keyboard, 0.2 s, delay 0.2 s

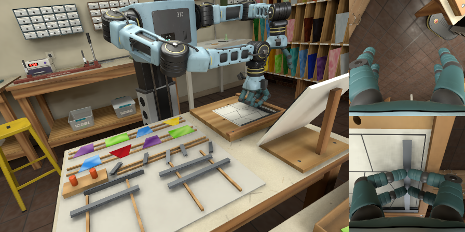R 280 345 713, 0 100 0, 90 0 43, 0, tips 19 -8 109, 19 9 109, -19 9 109, -19 -8 109. L 430 232 886, 0 100 0, -93 0 36, 112, tips 19 66 131, 19 -66 131, -19 -66 131, -19 66 131. Base. Camera 1211, -6 43 90, 99 13 0

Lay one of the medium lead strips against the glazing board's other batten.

R> z13 thumb 0 -8 0 index 0 7 0 middle 0 7 0 ring 0 -7 0
